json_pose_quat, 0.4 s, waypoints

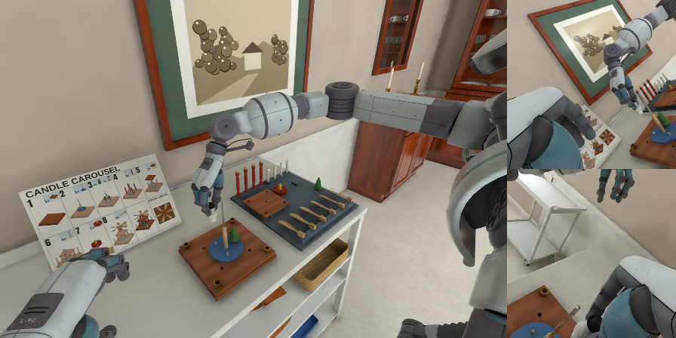R 724 255 200, -1 4 -100, -17 98 4, 4, tips 22 41 152, 24 75 154, 9 55 79. L 560 600 296, 37 -35 -86, -61 60 -51, 62, tips 22 -17 153, 30 -99 154, 6 -99 154. Camera 224 640 664, 56 -68 -47, -77 -63 -2
{"right": {"position": [0.724, 0.255, 0.200], "rotation": [0.002, 0.085, -0.996, -0.019], "gripper": 0.004, "thumb": [0.022, 0.041, 0.152], "index": [0.024, 0.075, 0.154], "middle": [0.009, 0.055, 0.079]}, "left": {"position": [0.560, 0.600, 0.296], "rotation": [0.108, -0.373, 0.889, -0.243], "gripper": 0.062, "thumb": [0.022, -0.017, 0.153], "index": [0.030, -0.099, 0.154], "middle": [0.006, -0.099, 0.154]}}

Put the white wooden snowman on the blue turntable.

{"right": {"position": [0.722, 0.253, 0.126], "rotation": [-0.002, 0.086, -0.996, -0.019], "gripper": 0.000, "thumb": [0.022, 0.050, 0.150], "index": [0.025, 0.066, 0.152]}, "left": {"position": [0.559, 0.599, 0.296], "gripper": 0.063, "thumb": [0.022, -0.018, 0.153], "index": [0.030, -0.100, 0.155], "middle": [0.006, -0.100, 0.154]}}
